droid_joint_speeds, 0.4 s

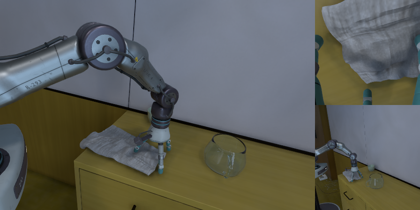R joints -3 56 77 47 -72, 512 22 763, 1 0 -100, 26 97 0, 119, tips 0 -69 123, 62 36 122, -59 34 124. Torso joints 531. Camera 229 -391 1180, 49 77 -41, 87 -48 13

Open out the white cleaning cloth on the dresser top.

[0.00, -0.04, 0.01, 0.03, 0.00, 0.00, 0.000, 0.000, 0.000, -0.002, 0.000, 0.001, 0.000, 0.000, 0.000, 0.000]
